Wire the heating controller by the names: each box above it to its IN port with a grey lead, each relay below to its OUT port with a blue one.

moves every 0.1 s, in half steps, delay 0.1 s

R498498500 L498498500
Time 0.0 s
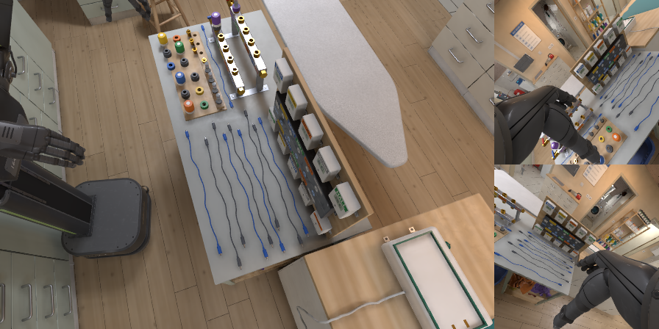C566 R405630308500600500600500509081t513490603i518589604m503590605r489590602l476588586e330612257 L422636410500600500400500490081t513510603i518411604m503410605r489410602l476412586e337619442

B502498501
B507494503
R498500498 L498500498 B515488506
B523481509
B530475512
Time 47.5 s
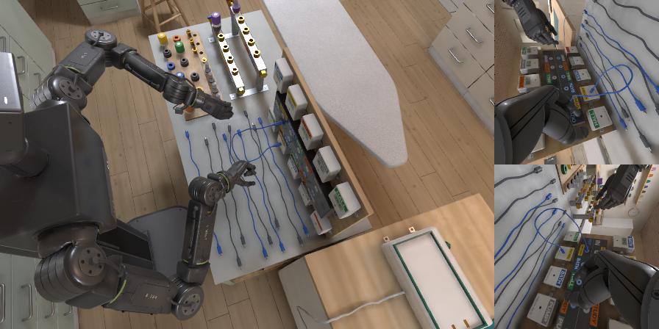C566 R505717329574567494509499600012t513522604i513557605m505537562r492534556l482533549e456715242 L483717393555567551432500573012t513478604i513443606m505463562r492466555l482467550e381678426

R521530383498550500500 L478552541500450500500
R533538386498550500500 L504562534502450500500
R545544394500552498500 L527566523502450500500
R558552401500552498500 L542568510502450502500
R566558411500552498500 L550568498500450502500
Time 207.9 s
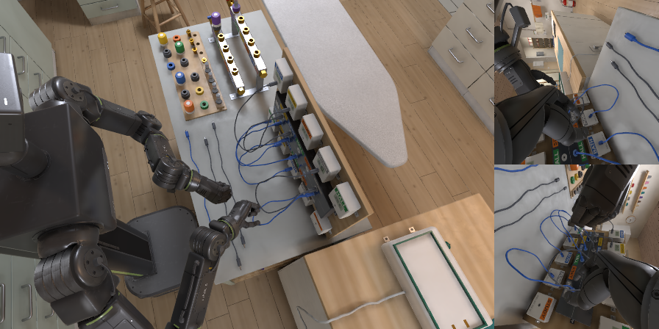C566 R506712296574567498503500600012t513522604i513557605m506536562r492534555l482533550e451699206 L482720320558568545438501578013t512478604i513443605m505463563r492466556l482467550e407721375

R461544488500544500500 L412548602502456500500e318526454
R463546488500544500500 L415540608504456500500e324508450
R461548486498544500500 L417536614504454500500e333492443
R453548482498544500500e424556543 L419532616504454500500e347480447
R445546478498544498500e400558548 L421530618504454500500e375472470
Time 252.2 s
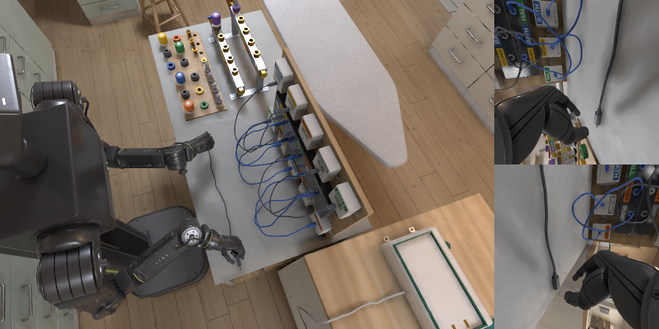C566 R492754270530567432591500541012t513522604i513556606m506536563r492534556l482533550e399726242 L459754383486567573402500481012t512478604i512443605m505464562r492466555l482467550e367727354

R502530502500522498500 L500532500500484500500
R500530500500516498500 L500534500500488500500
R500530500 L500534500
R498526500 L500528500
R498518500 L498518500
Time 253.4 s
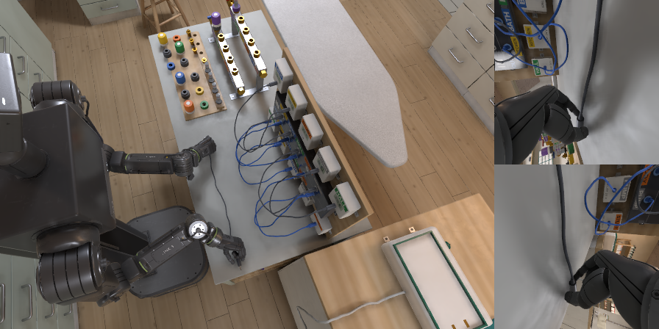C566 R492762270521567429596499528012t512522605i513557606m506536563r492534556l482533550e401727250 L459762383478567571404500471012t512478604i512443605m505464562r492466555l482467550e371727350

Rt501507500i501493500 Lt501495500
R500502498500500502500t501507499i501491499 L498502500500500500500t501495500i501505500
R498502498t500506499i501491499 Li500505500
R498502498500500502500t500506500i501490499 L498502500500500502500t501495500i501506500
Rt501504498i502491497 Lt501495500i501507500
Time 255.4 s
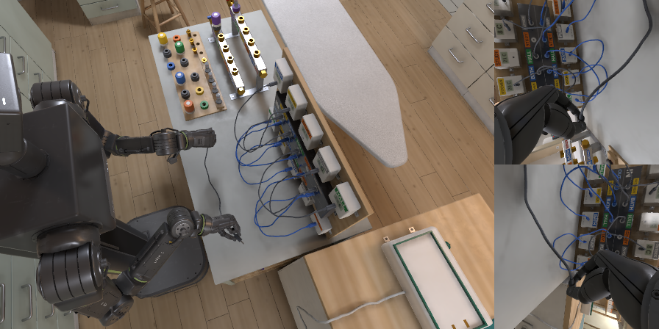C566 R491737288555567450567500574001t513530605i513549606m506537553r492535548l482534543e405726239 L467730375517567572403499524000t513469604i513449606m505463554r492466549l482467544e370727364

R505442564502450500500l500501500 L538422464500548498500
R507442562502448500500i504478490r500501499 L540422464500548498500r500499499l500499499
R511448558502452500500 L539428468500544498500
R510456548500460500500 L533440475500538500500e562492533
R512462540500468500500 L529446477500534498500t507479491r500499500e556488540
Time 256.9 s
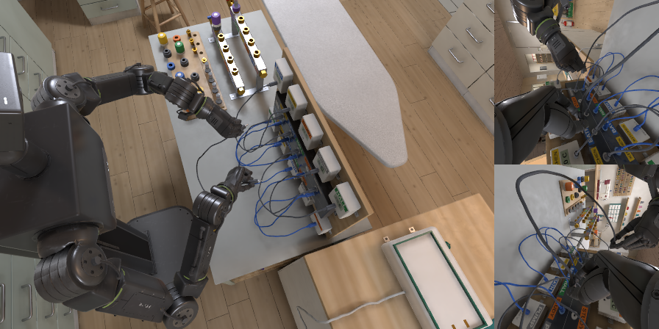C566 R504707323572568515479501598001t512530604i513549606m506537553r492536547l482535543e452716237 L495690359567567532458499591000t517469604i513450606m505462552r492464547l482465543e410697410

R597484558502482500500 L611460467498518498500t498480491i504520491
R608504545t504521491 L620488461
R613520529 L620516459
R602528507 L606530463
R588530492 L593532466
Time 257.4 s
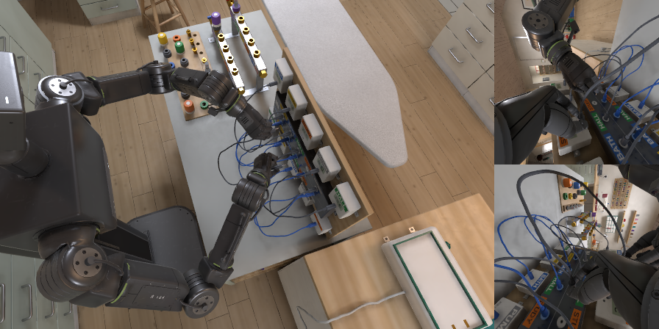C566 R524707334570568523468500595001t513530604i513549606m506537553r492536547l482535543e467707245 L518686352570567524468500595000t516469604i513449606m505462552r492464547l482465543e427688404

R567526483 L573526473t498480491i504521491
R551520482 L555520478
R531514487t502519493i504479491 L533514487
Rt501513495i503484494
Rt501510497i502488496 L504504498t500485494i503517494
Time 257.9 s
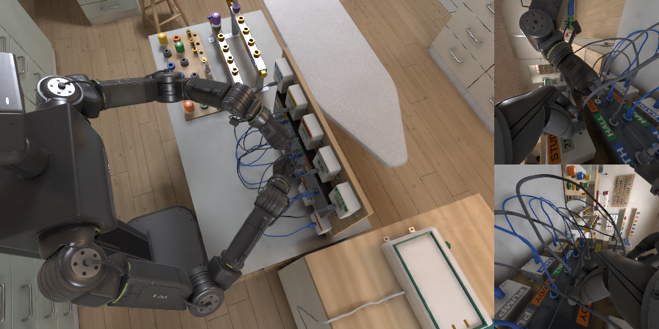C566 R537711331570568523469500595001t513530604i513549606m506537553r492536547l482535543e470704246 L531690348570567524468500595000t513469604i513449606m505462552r492464547l482465543e436687395

Lt501491497i502511497
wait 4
R496498500
hold
hold
hold
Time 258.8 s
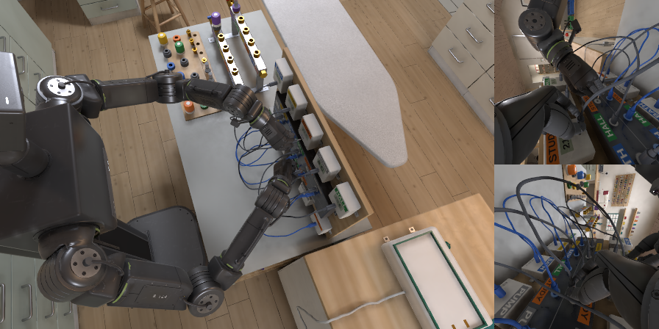C566 R537712331570568523469500595002t512529605i513549606m506537553r492536547l482535543e470704246 L532691347570567524468500595001t512469604i513449606m505462552r492464547l482465543e436688395

R502496500 L502498502
R508496502 L506498506
R512496503 L508498508
R512496503 L510498508t503490497
R512498503 L510498506
R510498504 L510498504
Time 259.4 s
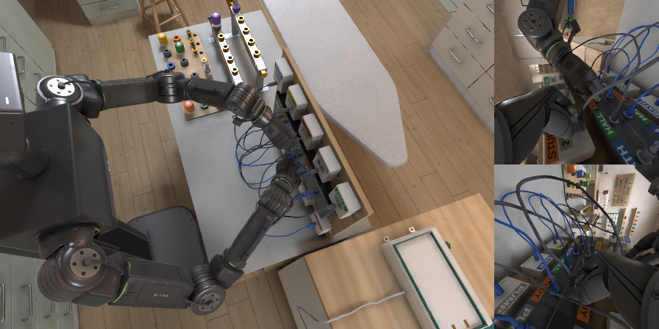C566 R539711332570568523469500595002t512529605i513549606m506537553r492536547l482535543e471703247 L534691349570567524468500595002t512470604i514449606m505462552r492464547l482465543e437687395

R510498504 L510498504
R510498502 L508500506
L506500506t501488496i501511496
Rt501512496i502487495 Lt501486495i502513495
R504500502t501514495i502485494 Lt501484494i502515494
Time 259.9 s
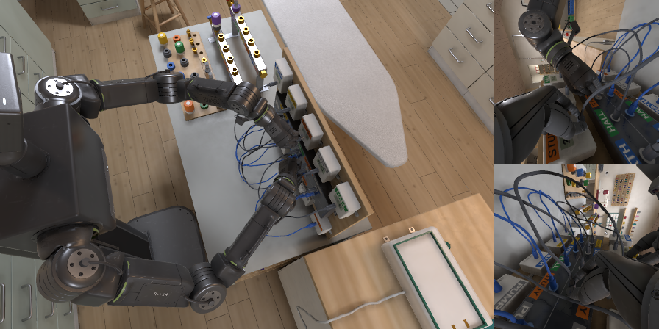C566 R541711332570568523469500595002t513529605i513549606m506537553r492536547l482535543e472702248 L535690349570567523468500595001t514470604i513449606m505462552r492464547l482465543e438686394

Rt502516494i503483493 Lt501482493i502517493
Rt502519493i504481492 Lt502480492i503519492
Rt502520492i504479491 Lt502478491i504521492
Rt502522491i504478490
Lt502479491i500521491
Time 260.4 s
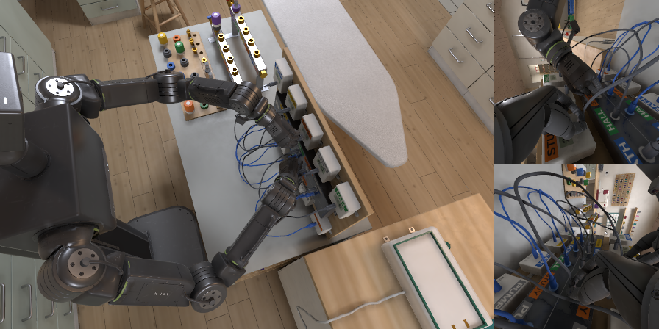C566 R541711332570568523469500595001t513529605i513548606m506537553r492536547l482535543e473702248 L536691349570567524468500595000t513469604i515449606m505462552r492464547l482465543e438686394

Lt503480491
Rt502516495i502483494
Rt501513496i501487495 L500500502t502486495i500516494
R504500502t502516494i502483493 L504500502t502490497i499513495
R508500502t503520493i504480492 L508500502500498500500t503489496i500514494
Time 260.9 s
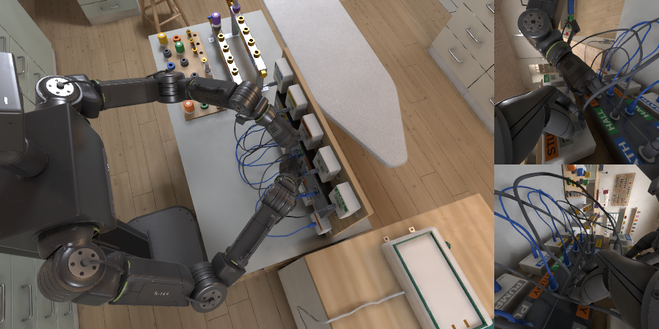C566 R541711332570568523469500595002t512529605i513549606m506537553r492536547l482535543e473702248 L536691350570567524468500595000t513468604i515449606m505462552r492464547l482465543e438686394

R510500502t503522491i504478490 L510500504t503485494i502517493
R510502502500500498500t503525490i505476489 L510502506t502481493i502518493
Rt503527488i505474486 Lt502479491i503520492
R508502502 Lt502476489i504522490
R508502502500500500500t503526488 Lt502475488i505524489
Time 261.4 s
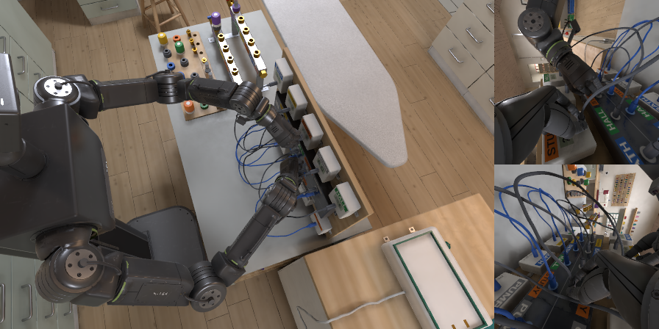C566 R542711332570567523468500595001t513529605i514548606m506537553r492536547l482535543e473701249 L536691349570567524468500595000t515469604i513450605m505462552r492464547l482465543e439686393

hold
hold
R500502502i504474487 L502502500t501479491i504522491
R494504502t502521491i503479490m500500501r500500501l500499501 L498502494t500491497i501509497
R488504501t501508497i501492497m500498503r500500503l501498502 L492502492t500501500i500499500
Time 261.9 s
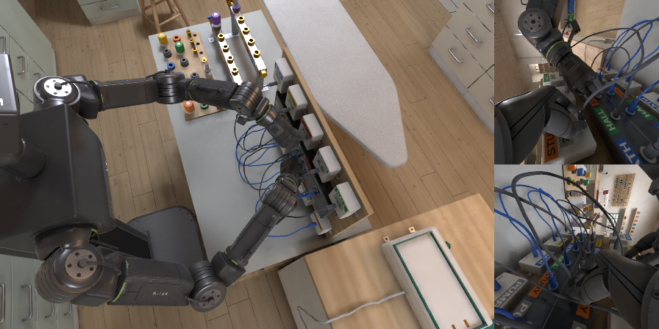C566 R542711332570567524468500595001t513529605i514548606m506537553r492536547l482535543e473701249 L536691349570567524467500595000t515469604i513449606m505462552r492464547l482465543e439686393

R482504497t500497499i499504499m500499506r500499505l501497505 L484502493t500501500
R476502495t500495500i498506500m499500508r500498507l500499505e488514493 L478502493t500501500i500498500
R474500493t501495500i499506499l500500504e488514495 L476500491t501501500i500498500
R480498495t501496500i499504500 L480498493t501503500i500497500
Rt501499500m500500502l500500501
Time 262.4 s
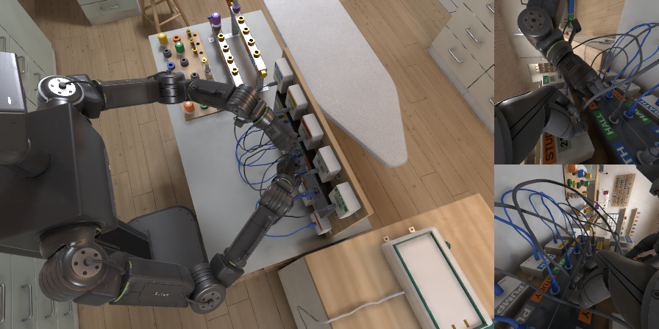C566 R539712332570567523468500595009t512524604i513554605m505537561r492534555l482533549e471703247 L534691348570567524467500594005t515471605i513446606m505462552r492464547l482465543e437687394

Rl500500501 Lt499504500i500499500m500500502r500502502l500502502
R498500500t500501500 Lt498503500m500502506r500502505l500502505
Lm500502507r500502505
Lm500500506r500500503l500500502
Ri500499500 Lm500499504r500500502l501500501
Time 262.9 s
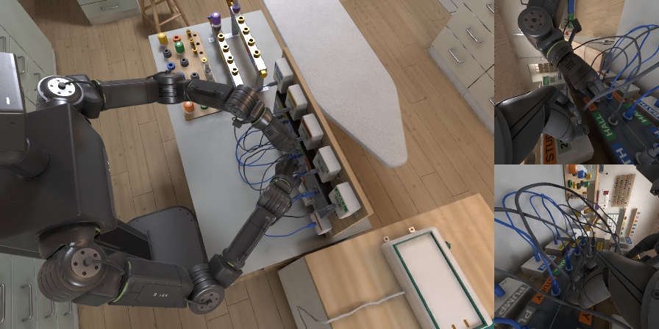C566 R539712332570567523468500595009t513524604i513555605m505536562r492534555l482533550e470704247 L533692348570567524467500594009t514476605i513445606m505464557r492466551l482467547e437688394

Lm500499503r500500502l501500501
R496496498 L496496500
L496496500r500500502l500500501
Ll500500502
hold
Lr500500501
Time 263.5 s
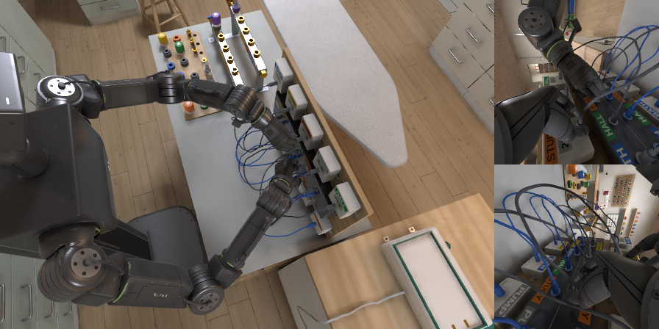C566 R538712331570567523468500595009t513524604i513554605m505536562r492534555l482533550e470704247 L533691348570567524467500594010t513476605i513445606m505463562r492466555l482467550e437688394

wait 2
R500500500502498498500t499504500i500496500 L496500498502500498500t499495500i500506500
R500498500502498496500 L496500498502502496500
Rt500504500i501495500 Lt500495500i501507500
R500498498500500500500t500504500i501495500 L498500500500502500500t500495500i501507500
R498498500500500500500t500504500i500495500 L498500500500500500500t500495500i501507500
R498498500500500498500i500495500 Lt500495500
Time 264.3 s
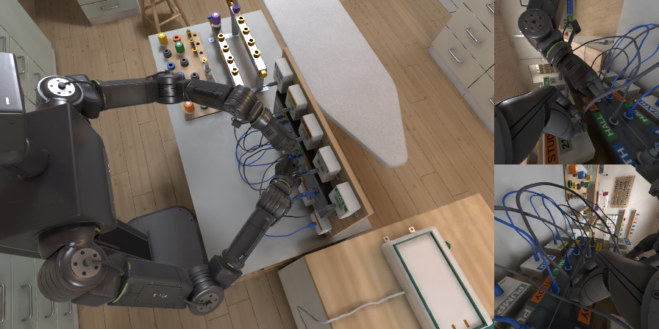C566 R538712331571566524468500595002t513528604i513550605m505536562r492534555l482533550e470704246 L533691348571566524468500595002t513471605i513451606m505463562r492466555l482467550e436688395

R498498500500500498500t500501500i501495500 Lt500498499i500506498
R498498500500500500500t500504499i501496499 L498498500500500502500t501492497i502511496m500500499r500500499l500500499
R504498502498500502500t501510497i502490496m500500498r500500499l501500499 L502498502t501487495i503515494m500500497r500500497l500500498
R508498504t501515495i502486494m500500497r500500497l501500498 L508498504t501485495i503516494l501500498
R514498503 L512498505m500500497l501500498
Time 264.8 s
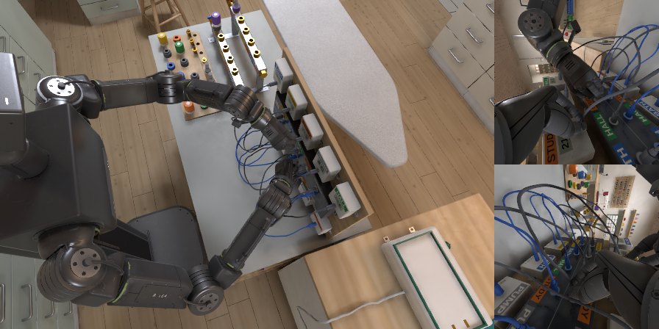C566 R539712331571566524468500595000t513530605i514546606m505536562r492534555l482533550e470704247 L533691348571566524468500595000t513469605i515455606m505463561r492466554l482467549e437688394

R518498505m500500497l501500498 L518498507m500500497r500500498l501499498
R524500507m500500497r500500498l500500498 L525498511r500500498
R528502509r500500498 L529500513
R530502509m500500497r500500498l500500498 L531502513t500485495m500500497r500500498l500500498
R528502507 L529504513
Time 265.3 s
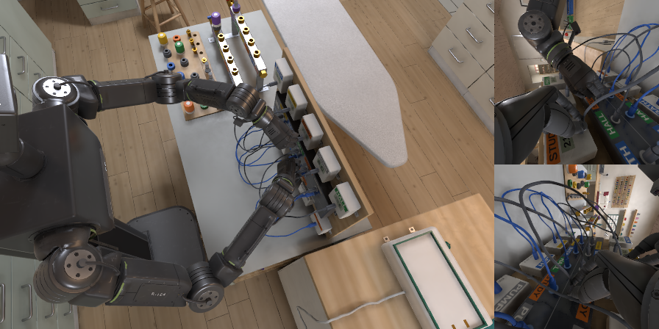C566 R540711332570567524467500595000t514531605i514545605m505537557r492534551l482533546e472702249 L534690348571567524468500595000t514469605i514456606m505463557r492466551l483466546e438686393

R528504507m500500498r500500498l500501498
R530506507m500500498r500500498 L527508513m500499498r500499498l500500498
L527510513
hold
Rm500501498r500501499l500501499
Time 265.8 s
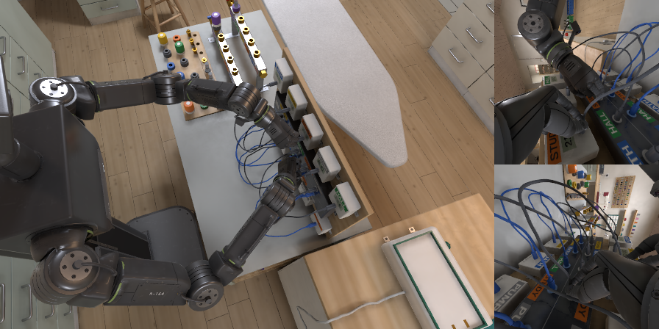C566 R540711332570567524467500594000t516531605i514545605m505537554r492534549l482534544e473701250 L535690348571567524468500595000t516469605i514456606m505462553r492466549l482466544e439686392

Lr499499499l500499500
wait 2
R518506501t498516494i502486494r500501499 L512508509t498483494i502517493r500499499l500499499
R506506498i503485494 L502508506
R498504496 L494506502i502518492
R492504494r499501499 L486506499t498483493
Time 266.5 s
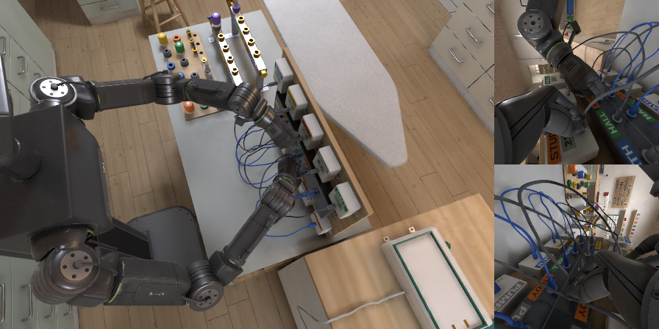C566 R540711332570567524467500594000t516531605i514545605m505538552r492535547l482535543e473702249 L535690348571566524468500595000t516469605i516455606m505462553r491464547l482465543e439686393

R492502496t500516494
L490502498
hold
hold
hold
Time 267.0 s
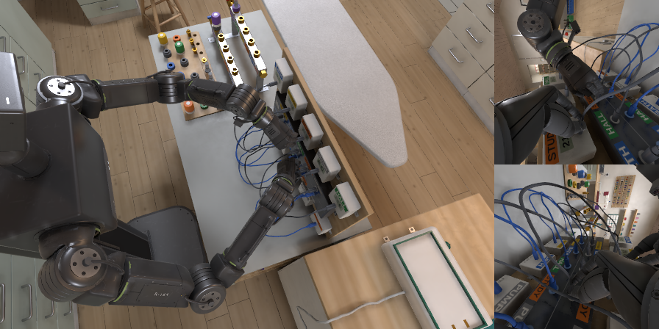C566 R540711332571567524468500595000t514532604i514546606m505538552r491536547l482535543e472703247 L534691348571567524468500595000t513468605i515455606m505462553r492464547l482465542e438687394

R494498498t501513495i503486494m500500501r500500501 L492496498t502486495i502516494r500500501l500500501
R492496496t500502498i501497498m500500503r500499503l501499502 L490494498t501497498i500504498m500501504r500501503l501502502
R484490493t499491500i498510499m500499508r501498507l501498505 L482490497t501509500i499490500m500502507r500502507l501503504
R475482487t500487500i497515499r500499504l501498506 L472484497t501513500i499483500m500500506r500501505l501502506
R461470478t500486501i497516500m500500505 L456474498t501514500i499482498m500500505
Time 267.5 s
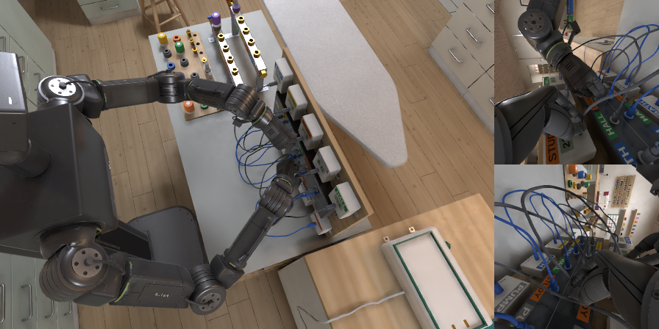C566 R539711331570567524468500595002t513528604i514550605m505537558r492534551l482533546e471703247 L533691348570567524468499595002t513472604i513452606m505464558r492466551l482467545e437687394

R452464466t500492500i499509500m500500502r500500502l500500502 L442466499t500508500i499490499m500500504r500500502
R442458451i500502500m500500502l500500501 L424464505i500498499
R433454435i500499500l500500501 L408462512r500500502l500500501
R426450419r500500502 L393464521
R422450409e466496413 L381466529t500499500r500500501e437490565
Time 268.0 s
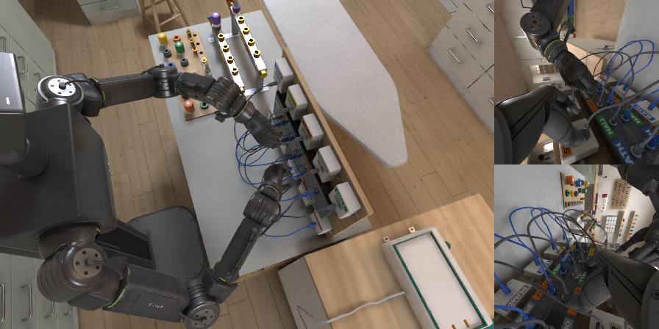C566 R528703322571567524468500595018t513518604i513561605m505537562r492534554l482533550e468704238 L519684349571566524468500595019t513483604i513439605m505464563r492466555l482467550e432687400

R423454399e460490406 L378472537e425478577
R425458397e454484402 L378478541e415476578
R431464399e452476400 L386484543
R440468405e450472406 L396490541
R452476420 L414494536
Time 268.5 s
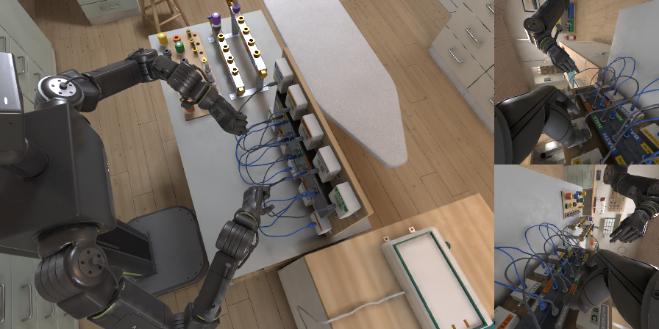C566 R514695302571566524468500595018t513518604i513561605m505537562r492534555l482533550e460702218 L496679356571566524468500595018t513482604i513439605m505464563r492466555l482467550e417685414

R463482440 L433496529
R478488463 L459496518
R489494480
hold
L498500502
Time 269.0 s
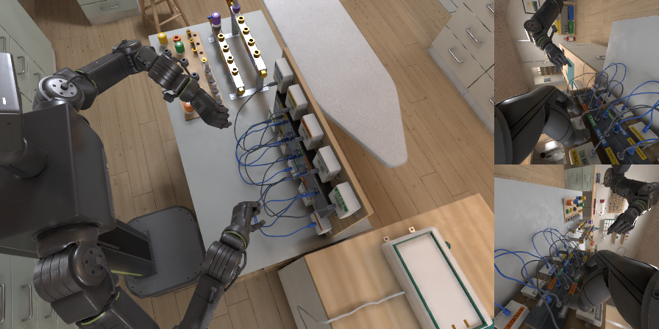C566 R508692292571567524468500595018t513518604i513561605m505537562r492534555l482533550e453698207 L485678361571566524468500595018t513482604i513439605m505464563r492466555l482467550e405682421

hold
hold
hold
hold
hold
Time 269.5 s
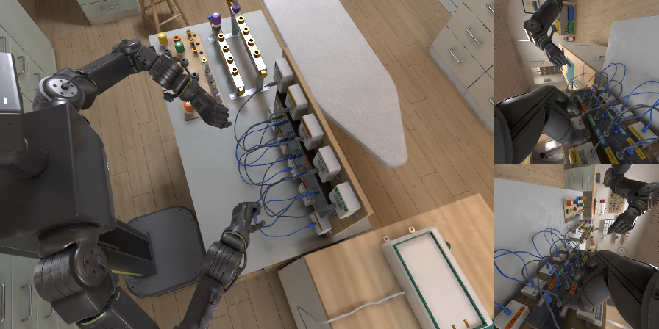C566 R508692292571567524468500595018t513518604i513561605m505537562r492534555l482533550e453697206 L485678361571567524468499595018t513482604i513439605m505464563r492466555l482467550e405682421

hold
hold
hold
hold
hold
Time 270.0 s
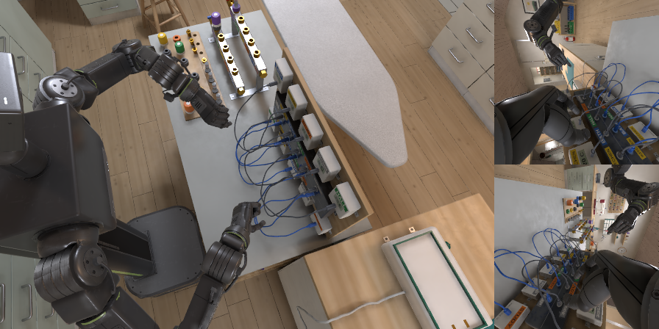C566 R508692292571567524468500595018t513518604i513561605m505537562r492534555l482533550e453697206 L485678361571567524468499595018t513482604i513439605m505464563r492466555l482467550e405682421

hold
hold
hold
hold
hold
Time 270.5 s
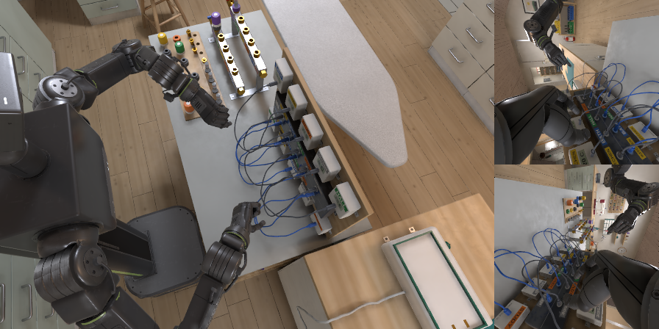C566 R508692292571567524468500595018t513518604i513561605m505537562r492534555l482533550e453697206 L485678361571567524468499595018t513482604i513439605m505464563r492466555l482467550e405682421

done
